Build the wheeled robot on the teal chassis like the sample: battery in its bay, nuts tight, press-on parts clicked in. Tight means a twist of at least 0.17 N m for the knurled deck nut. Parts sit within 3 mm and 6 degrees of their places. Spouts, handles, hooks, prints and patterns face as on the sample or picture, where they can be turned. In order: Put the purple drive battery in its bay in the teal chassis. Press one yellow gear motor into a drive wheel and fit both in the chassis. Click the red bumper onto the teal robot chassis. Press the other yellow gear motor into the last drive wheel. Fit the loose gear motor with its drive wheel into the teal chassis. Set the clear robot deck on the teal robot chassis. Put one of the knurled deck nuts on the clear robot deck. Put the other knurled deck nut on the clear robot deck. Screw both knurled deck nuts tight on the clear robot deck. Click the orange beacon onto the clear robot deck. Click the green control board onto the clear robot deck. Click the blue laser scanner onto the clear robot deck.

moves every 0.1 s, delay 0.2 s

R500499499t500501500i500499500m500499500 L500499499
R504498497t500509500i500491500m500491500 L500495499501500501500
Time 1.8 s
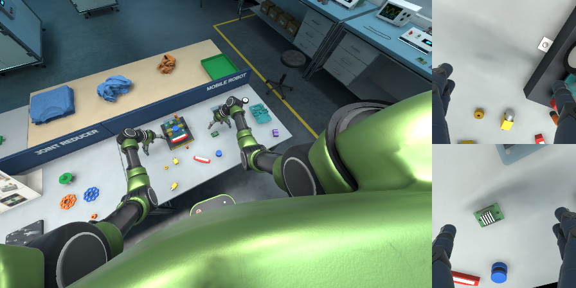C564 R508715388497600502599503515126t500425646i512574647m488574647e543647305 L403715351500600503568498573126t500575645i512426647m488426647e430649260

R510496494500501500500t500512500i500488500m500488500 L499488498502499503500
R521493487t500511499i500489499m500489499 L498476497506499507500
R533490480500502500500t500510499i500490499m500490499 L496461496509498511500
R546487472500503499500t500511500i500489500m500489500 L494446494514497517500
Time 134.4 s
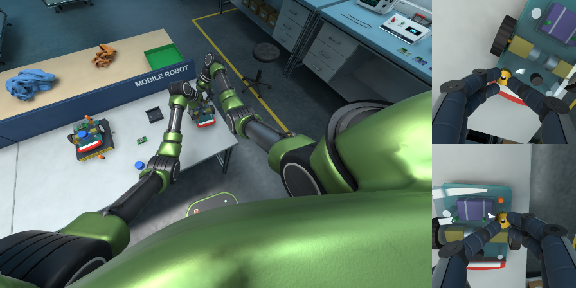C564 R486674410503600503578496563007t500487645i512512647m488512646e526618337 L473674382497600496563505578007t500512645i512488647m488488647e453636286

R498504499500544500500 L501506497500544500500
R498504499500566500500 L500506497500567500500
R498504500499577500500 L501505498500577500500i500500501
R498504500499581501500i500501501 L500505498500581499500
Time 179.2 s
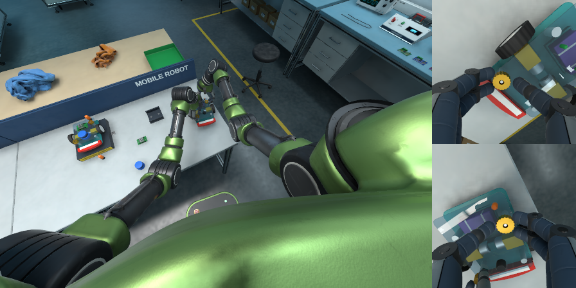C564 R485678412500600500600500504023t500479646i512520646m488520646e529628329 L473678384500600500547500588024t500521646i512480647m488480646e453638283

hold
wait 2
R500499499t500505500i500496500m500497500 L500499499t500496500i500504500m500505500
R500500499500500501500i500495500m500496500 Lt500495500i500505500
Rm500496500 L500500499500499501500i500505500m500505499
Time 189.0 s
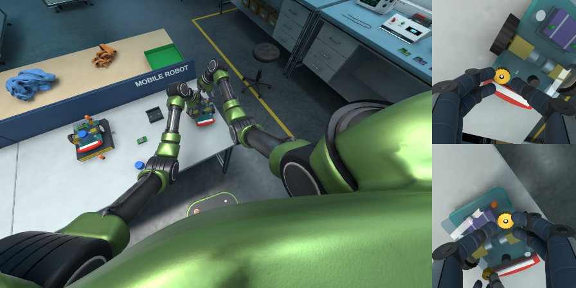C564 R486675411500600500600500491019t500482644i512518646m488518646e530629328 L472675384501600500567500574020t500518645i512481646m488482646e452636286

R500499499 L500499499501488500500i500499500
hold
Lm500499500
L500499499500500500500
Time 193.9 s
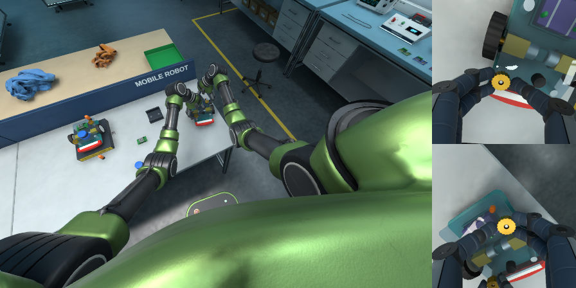C564 R486678411500600501597500477019t500482644i512519646m488519646e530632325 L472678384500600500588500548020t500517645i512479646m488481646e450633290

R499490499499491500500t500501500 L500490498500475500500t500502500i500501500
R500494499500490500500t500499500i500501500m500501500 L499494499500472500500t500503500
R500497499500489500500t500498501i500502501m500502501 L499498499501470500500m500500501
R500499498500490500500t500497501 L500499499501472500500m500499500
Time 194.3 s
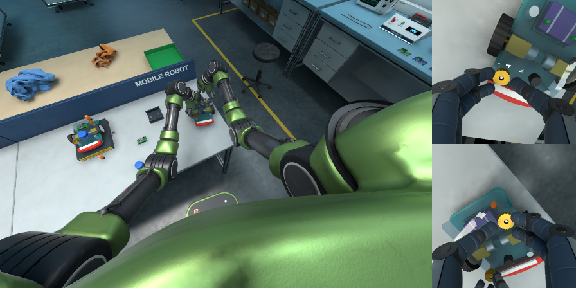C564 R485675411500600500598500482017t500483644i512517646m488517645e530631327 L472675384500600500580500560020t500518645i512480646m488481646e451634288

R500499498500493500500i500502501m500502501 L500499499501479500500m500499500
R500499499500496500500t500498501 Lm500499500
hold
Lt500501500
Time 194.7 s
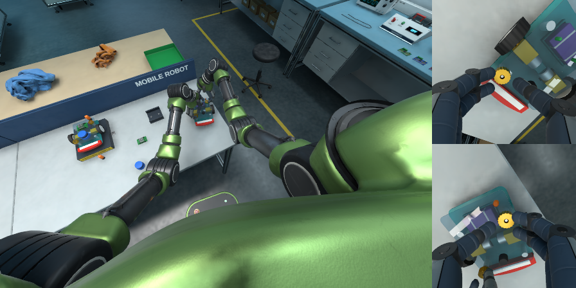C564 R486675411500600500600500494022t500480645i512519647m488519646e530629328 L472675384500600500556499583023t500520645i512480646m488480646e452637285

hold
hold
R500503497 L498503499
R501507497500500499500 L497507500499500501500
R501509497 L497510500
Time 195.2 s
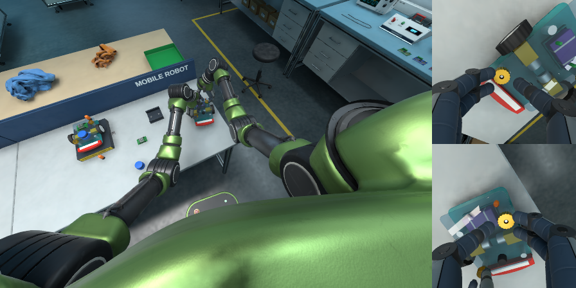C564 R486675412500600500600500495023t500479645i512520647m488519647e530629328 L472675385500600501554499584024t500521645i512480646m488480646e452637285

R500508498 L498509500
R500506499 L499506499
hold
hold
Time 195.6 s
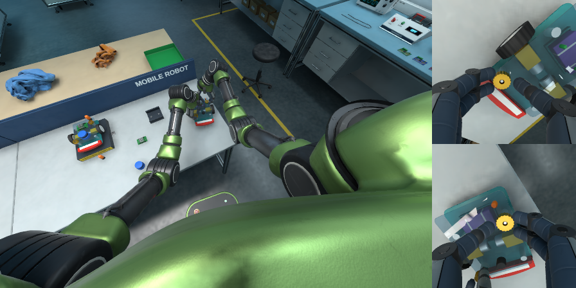C564 R486678411500600499600500494023t500479645i512520647m488519647e530629328 L471678385499600500554501584024t500521645i512480646m488480646e452637285

hold
hold
R499499499501500500500t500505500i500495500m500495500 Lt500496500i500504500m500504500
R499500499 L500500499501501499500
Rt500504499i500496499m500497499 L500501499i500504500m500504500
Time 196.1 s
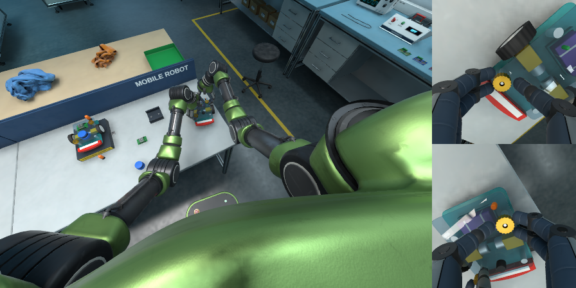C564 R486678411500600500600500495022t500480646i512519647m488519647e530629328 L471678385499600500554501584023t500520645i512481646m488480646e452637285

R500501498t500511495i500491496m500492497 Lt500499500i500501500m500502500
Rt500517492i500485494m500487495 L499501499t500489496i500509497m500510497
R500501499500500501500t500515493i500486494m500488495 Lt500480490i500516493m500517493
R500500499t500512495i500488496m500490497 Lt500478489i500518492m500520492
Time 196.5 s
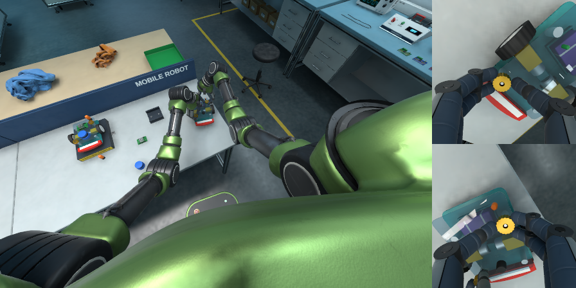C564 R486679411500600500600500495015t500484644i512517646m488515646e530629328 L471678385500600500555500583017t500517645i512484646m488482647e452637285

L500500499t500484493i500512495m500515494
Rt500514494i500486495m500489496 Lt500488495i500510496m500513495
Rt500517493i500485494m500488495
Rt500513495i500487496m500490497
Lt500486494
Rt500514494m500490496 L500500499
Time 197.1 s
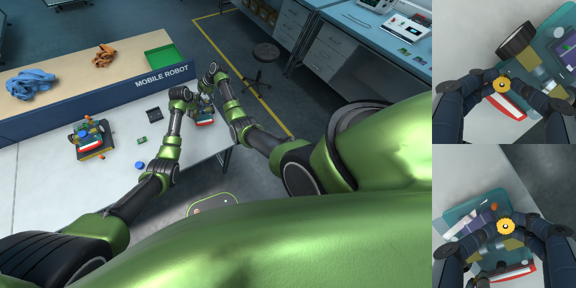C564 R486679412500600500600500495014t500484644i512516646m488514646e530630328 L471679385500600500555500583015t500516644i512485645m488483646e452637285

Rt500516493i500485494m500488495
Rt500518492i500483493m500487494
Rt500519492m500486495 L500500500
Rt500513495i500487496m500491497 Lt500483493i500513495m500516494
Rt500514495 Lt500481491i500515494m500518493
Rt500513495i500488496 Lt500479490i500517493m500520492
L500500499
R500500499500501500500t500515494i500485495m500489496 L500500499500503500500
R500500499500504500500t500517493i500484494m500487495 L501500499500510500500
R499500500500507500500t500518492i500483493 L501500499500516500500
R499500500500508500500 L501500499500521500500
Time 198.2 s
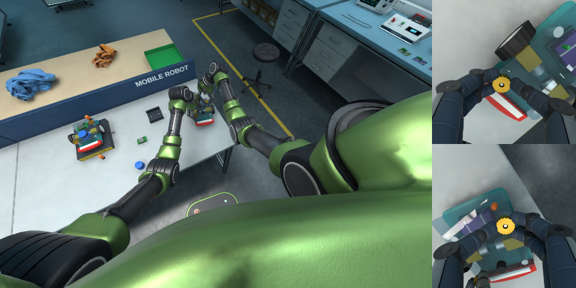C564 R486679412500600500600500493015t500484644i512516646m488514646e530630328 L471679385500600500558500582014t500515643i512486645m488483646e452637286

R499500500500509500500 L501500499500523500500
R500500499500509500500i500484494 L500500499500524500500
R500500499500510500500 L500500499500524499500
R500500499500510500500 L500500499500525499500
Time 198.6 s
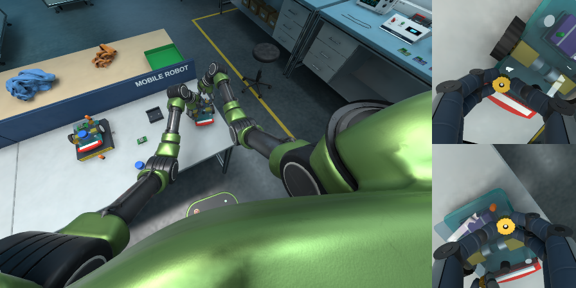C564 R486679412500600500599500484014t500484644i512516646m488515646e530631327 L471679385500600500575500566014t500515643i512486645m488483646e451635288

R499500499500508500500 L500500499500521499500
R499500499
R499500499500503500500
Rm500485494
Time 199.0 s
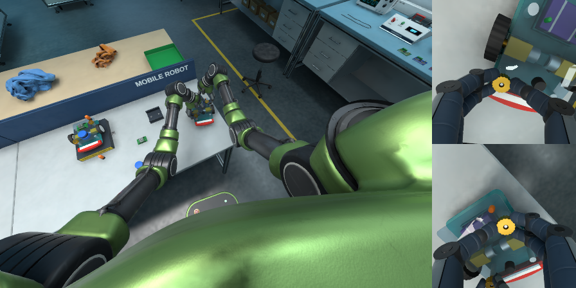C564 R486679412500600500597500476014t500484644i512516646m488515646e530632326 L471679385500600499588500548014t500515643i512486645m488483646e450632291

hold
hold
R499500499500506500500
R499500499500511500500
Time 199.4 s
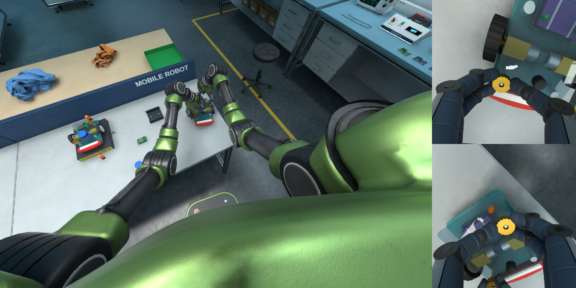C564 R486679412501600500597499475014t500484644i512516646m488515646e530632326 L471679385500600499588500547014t500515643i512486645m488483646e450632291

R499500499500515501500 Lt500481491i500516494
R499500499500516501500
R499500499500513501500
L501500498501501500500
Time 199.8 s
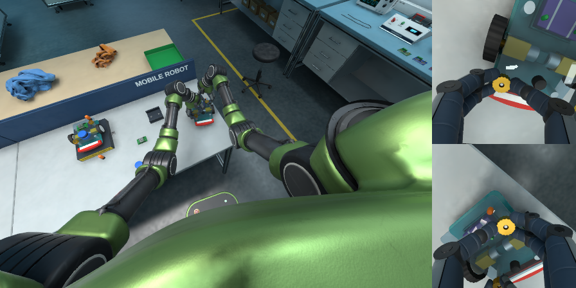C564 R486679412500600500593500463014t500484644i512516646m488516646e530633324 L471679385500600499589500546014t500515643i512486645m488483646e450632291

hold
hold
hold
L500500499500503500500t500478489i500518492m500522490
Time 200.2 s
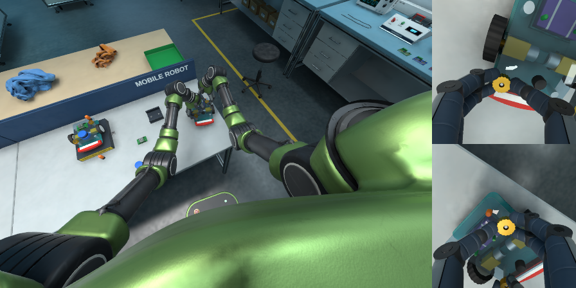C564 R486679412500600500590500457014t500484644i512515646m488516646e530634323 L471679385500600500589500546014t500515643i512486646m488483646e450632291

L500500499500505500500t500472484i500523489m500527487
L500500499500509500500t500471483i500524488m500528486
L500500498500512500500
L500500498500515500500
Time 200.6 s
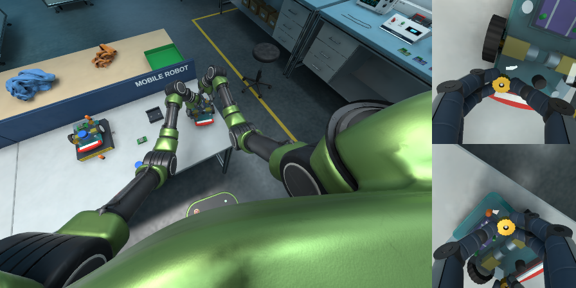C564 R486679412500600500590500457014t500484644i512515646m488516646e530634323 L471679385500600500591500542013t500515643i512487645m488483646e450632291

L500500498500515499500
Rt500517493m500483493 L500499498500512499500
hold
hold
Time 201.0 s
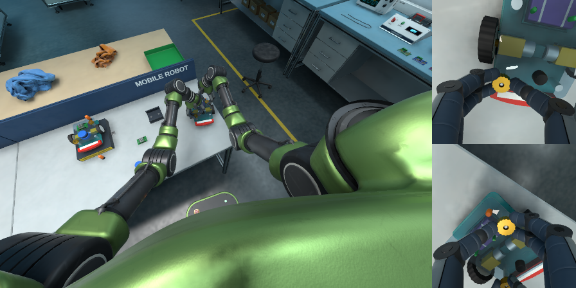C564 R486679412500600500590500457014t500484644i512515646m488516646e530634323 L471679385500600500596500529013t500515643i512486645m488483646e450630294

L500500499
hold
hold
Rt500513495i500488495m500487495 L500499499t500478489i500519492m500521491
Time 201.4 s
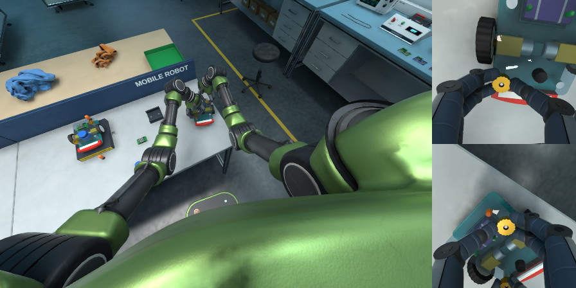C564 R486679412500600500590500457014t500484644i512516646m488516646e530634323 L471679385500600500596500527013t500515643i512486645m488483646e450630294

R499499498t500504499i500496499m500496499 L500498499t500492497i500507498m500508498
R499498498t500499500i500501500m500501500 Lt500501500i500499500m500499500
R499497498t500498500i500502500m500502500 L500497499t500502500i500498500m500498500
R499495498 L500493498t500503500i500497500m500497500
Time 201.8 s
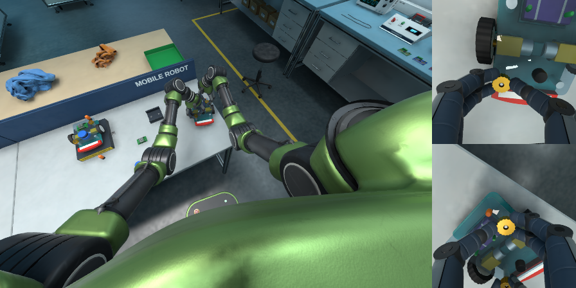C564 R486679412500600500590500456016t500483644i512517646m488517646e530634323 L471679385500600499596500527016t500516644i512485646m488482646e450629294

R499491498 L498488497501500500500t500504500i500497500m500497500
R499483498 L493481493506500500500t500512501i500486500m500490500
R499474499 L485476487511501499500
R500464499i500500499m500501500 L471474477519501499500t500508501i500491500m500493500
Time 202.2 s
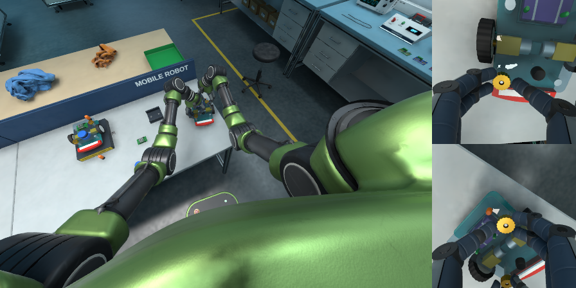C564 R486677411500600499590500456019t500482644i512519646m488518646e530634323 L471676384500600501596500526027t500522644i512479646m488477646e449630293

R500457499t500499500i500501500 L457473467525501499500t500504501
R500453499t500498501 L444476457529501500500
R499455498t500498501m500501500 L435479450531500502500
R500463498t500498501 L429483446529499503500
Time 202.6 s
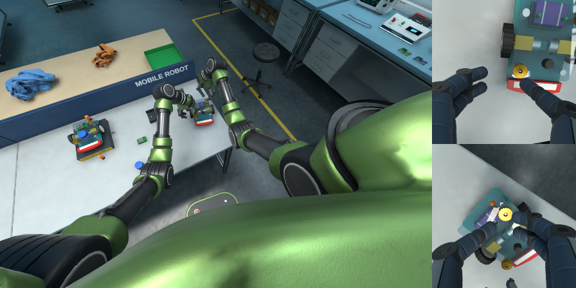C564 R486664412500600500590500456021t500481644i512519646m488519646e529632325 L460668377501597525597493524043t500530645i512470646m488470647e445643276

R500472499 L427486446526497504500
R500483499 L425490447523495506500
Ri500501500 L424493450521494507500
L423495452518492508500
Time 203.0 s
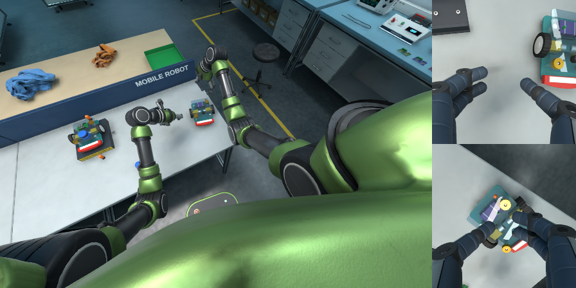C564 R486655412500600500590500456023t500479645i512519646m488520646e529629328 L437663361497585553597489523043t500531645i512470646m488470647e441653251

L422496453517491508500
L421499456515489508500
L420501458514488508500
L419504460513488509500
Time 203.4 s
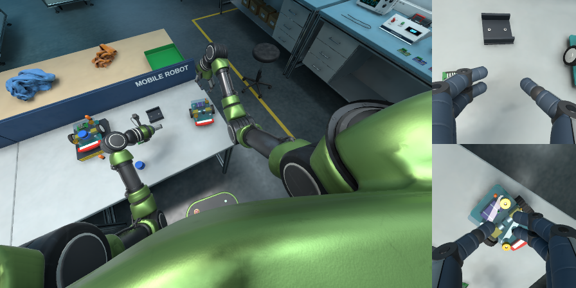C564 R486654412500600500590500456023t500479645i512520646m488520646e529629328 L412661347485572567595491530043t500531645i512470646m488470647e443656234

L419506462512487509500
L418509464511487510500
L417511466510488510500
L417514468509488509500
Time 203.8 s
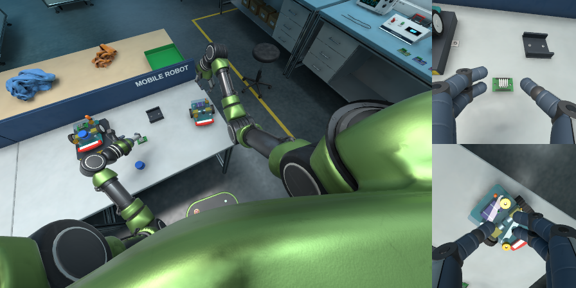C564 R486654412500600500590500456023t500479645i512520646m488520646e529629328 L386662335470560574591495541043t500531645i512470646m488470647e446656229

L417516470509489509500
L423521473508490508500
L431525476506491507500
L447528481504493505500
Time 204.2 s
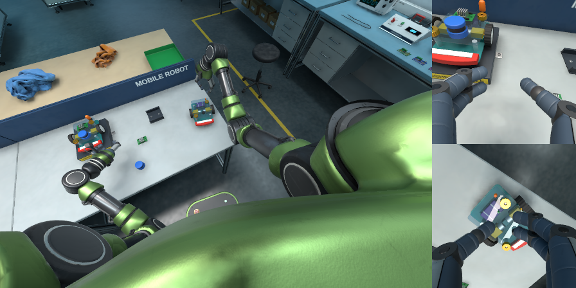C564 R486654412500600500590500456023t500479645i512520646m488520646e529629328 L360667325456549575586499551043t500531645i512470646m488470647e442656231

L462528486503495503500
L478524492
L489518496501498501500
L496511498
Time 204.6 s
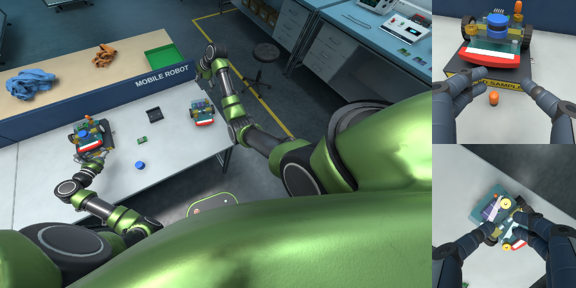C564 R486654412500600500590500456023t500479645i512520646m488520646e529629328 L345676320450544575583500556043t500531645i512470646m488470647e437655233

hold
hold
hold
hold
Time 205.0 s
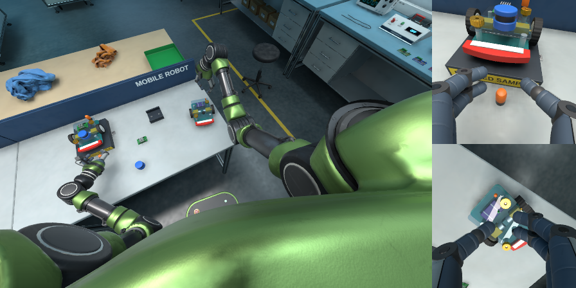C564 R486654412500600500590500456023t500479645i512520646m488520646e529629328 L344679320449544574582500557043t500531645i512470646m488470647e437655233

hold
hold
R502499500 L502498499
hold
hold
L501499500
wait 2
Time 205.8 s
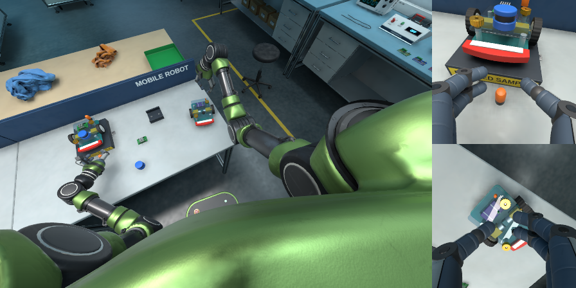C564 R486654412500600500590500456023t500479645i512520646m488520646e529629328 L344679320449544574582500557043t500531645i512470646m488470647e437655233

L500505499t500495500i500504500m500505500
L500511499
L500517499t500495500i500504500m500505500
L500520499t500495500i500504500m500505500
L500520499t500495500i500504500m500505500
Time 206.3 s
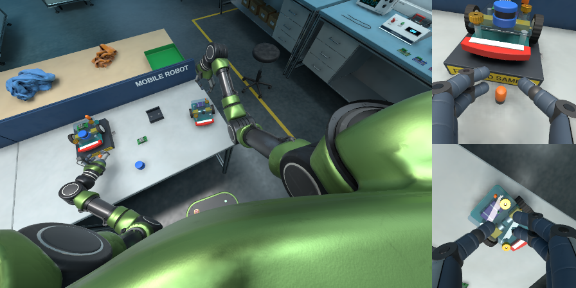C564 R486654412500600500590500456023t500479645i512520646m488520646e529629328 L344682320449544574582500557035t500526645i512474646m488474646e437655233

L501517499t500495500i500504500m500505500
L501512500t500495500i500504500m500505500
L501508500t500495500i500504500m500505500
Lt500495500i500504500m500505500
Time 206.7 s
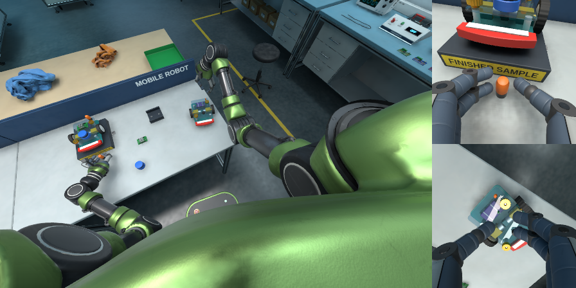C564 R486654412500600500590500456023t500479645i512520646m488520646e529629328 L344688320449544574582500557024t500520645i512478646m488480647e436655233

Lt500495500i500504500m500505500
Lt500495500i500504500m500505500
Lt500501500i500504500m500500499
Li500504501
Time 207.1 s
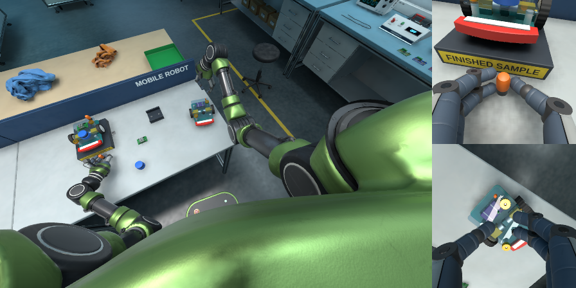C564 R486654412500600500590500456023t500479645i512520646m488520646e529629328 L344689320449544574582500557015t500515646i512483646m488484647e436655233

Lt500497499i500501500m500503499
Lt500490496i500503498m500507498
Lt500485494i500506497m500511497
R502499498501499500500 Lt500485494i500509496m500512496
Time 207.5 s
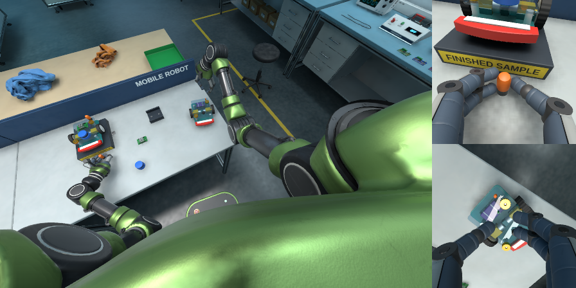C564 R486654412500600500590500456023t500479645i512520646m488520646e529629328 L344689320449544574582500557013t500515645i512485647m488484646e436655233

R506499493504497499500 L501495499t500487495
R512499486509494499500 L503491499m500513496
R521498475516489498500 L509483501
R532498462524484498500 L519477504500501500500
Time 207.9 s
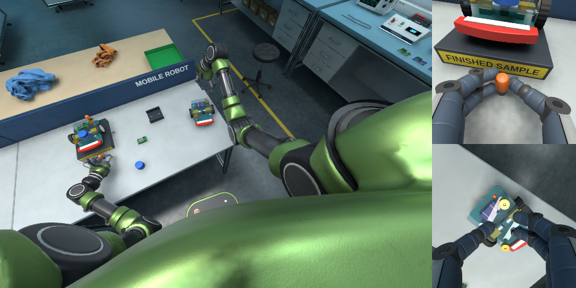C564 R487654411500600503591501459023t500479645i512520646m488520646e530631326 L344688320449544574582500557011t500513645i512485646m488484646e437655233

R543498449532479497500 L533472508500503500500
R552498440538475496500 L547469512500505500500
R557497434542472495500 L560470516500506500500
R558497433543471495500 L569472520500507500500
